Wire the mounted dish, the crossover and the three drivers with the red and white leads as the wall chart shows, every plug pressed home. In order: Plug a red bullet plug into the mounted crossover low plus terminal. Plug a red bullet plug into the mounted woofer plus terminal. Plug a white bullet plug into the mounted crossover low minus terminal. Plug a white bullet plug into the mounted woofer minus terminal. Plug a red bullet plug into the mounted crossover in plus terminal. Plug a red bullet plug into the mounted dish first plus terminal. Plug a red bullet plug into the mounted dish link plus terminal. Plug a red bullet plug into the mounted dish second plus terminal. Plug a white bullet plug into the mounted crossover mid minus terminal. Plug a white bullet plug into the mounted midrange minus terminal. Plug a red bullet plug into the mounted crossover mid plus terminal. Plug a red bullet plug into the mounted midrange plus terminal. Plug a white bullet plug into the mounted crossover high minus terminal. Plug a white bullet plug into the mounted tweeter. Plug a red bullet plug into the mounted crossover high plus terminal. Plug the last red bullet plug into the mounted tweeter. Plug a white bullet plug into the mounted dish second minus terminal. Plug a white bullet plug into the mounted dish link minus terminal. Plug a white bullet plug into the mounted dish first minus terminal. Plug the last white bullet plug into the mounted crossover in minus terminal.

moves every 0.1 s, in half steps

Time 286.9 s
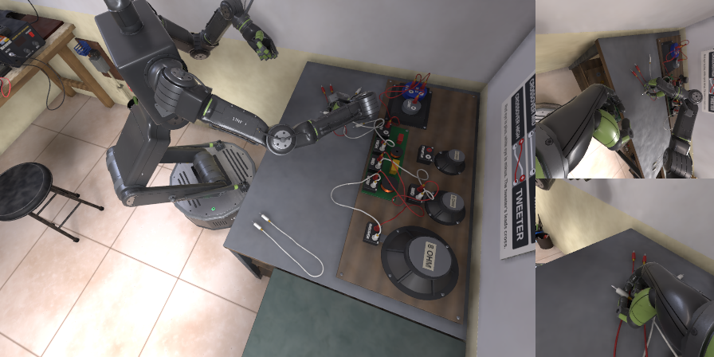C563 R540706421460592503500496600003t519533605i519557608m506544574r490541566l479540559e495664365 L489665459532518407441426466004t517467607i518439608m507457574r490460566l479460559e405690515

Rt498501500i500499499
R494514498499500502500t499504499i501495498m500500498r500500498l500500499
Rt499508497i501492496m500500497r500500497l500500497
Rm500500497
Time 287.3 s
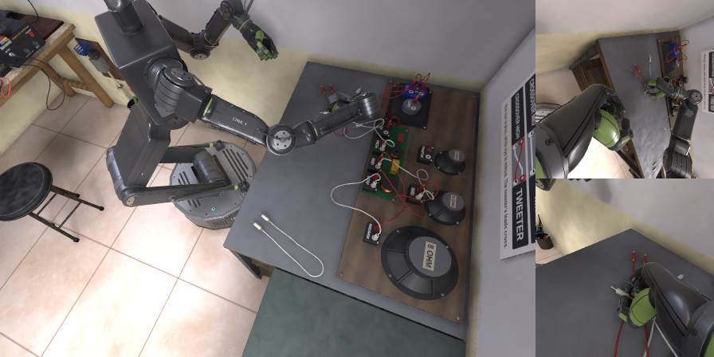C563 R540707421460592504500496600000t519535604i519556607m506544572r490541564l479540558e495665365 L489665459532518407441426466004t517467607i518439608m507457574r490460566l479460559e405690515

Rm500500497r500500497l501500498
R499504497498504506500i501493497m500500497r500500497l501500498
R505490493495512513500m500500497l500500498
R516462487490522520500t500507498i502492497m500500497r499500497l500500498
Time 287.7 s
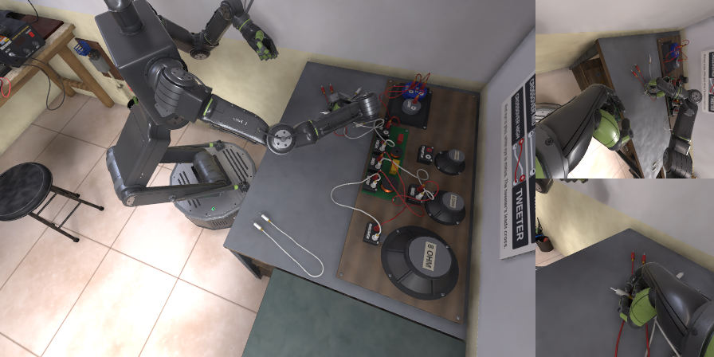C563 R540706420456590504504498600000t518536605i519556607m506544568r491541561l479540555e496664365 L489665459532518407442426466004t517467607i518439608m507457574r490460566l479460559e405690515

R529420482487532521500t500506498i501493497m500500497l500500498e520454497
R539390473482536512500t501503499i501495498m500500497r500501497l500501498
R547384465480534496500t500503499i500496498m500500497l500501498
R554392462481528484500m500501498
